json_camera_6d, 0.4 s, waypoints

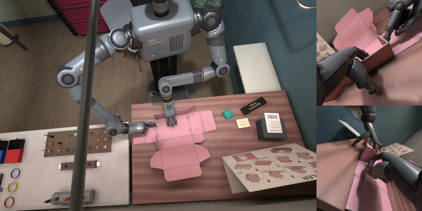R -79 141 1073, 43 27 86, 90 -22 -38, 0, tips 35 77 95, 29 108 121, 6 40 65, -13 37 60. L 63 68 1084, 11 38 92, -20 -90 40, 96, tips 17 12 122, 29 -106 123, 6 -107 124, -18 -107 121. Base. Camera 1858, -10 -34 -94
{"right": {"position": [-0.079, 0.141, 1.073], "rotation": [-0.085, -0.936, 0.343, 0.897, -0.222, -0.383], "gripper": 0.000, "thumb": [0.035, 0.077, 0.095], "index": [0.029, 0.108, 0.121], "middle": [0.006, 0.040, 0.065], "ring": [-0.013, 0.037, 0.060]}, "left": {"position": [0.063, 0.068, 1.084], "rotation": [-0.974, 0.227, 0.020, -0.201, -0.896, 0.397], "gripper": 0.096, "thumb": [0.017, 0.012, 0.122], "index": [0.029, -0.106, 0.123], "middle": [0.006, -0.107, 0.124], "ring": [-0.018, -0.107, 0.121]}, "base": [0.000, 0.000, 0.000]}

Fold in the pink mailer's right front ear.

{"right": {"position": [-0.036, 0.128, 1.079], "rotation": [-0.280, -0.894, 0.349, 0.863, -0.394, -0.317], "gripper": 0.000, "thumb": [0.035, 0.077, 0.095], "index": [0.029, 0.111, 0.120], "middle": [0.006, 0.040, 0.065], "ring": [-0.013, 0.037, 0.059]}, "left": {"position": [0.066, 0.070, 1.103], "rotation": [-0.975, 0.221, 0.024, -0.202, -0.927, 0.316], "gripper": 0.087, "thumb": [0.017, 0.012, 0.123], "index": [0.029, -0.107, 0.123], "middle": [0.006, -0.091, 0.128], "ring": [-0.018, -0.106, 0.121]}, "base": [0.000, 0.000, 0.000]}
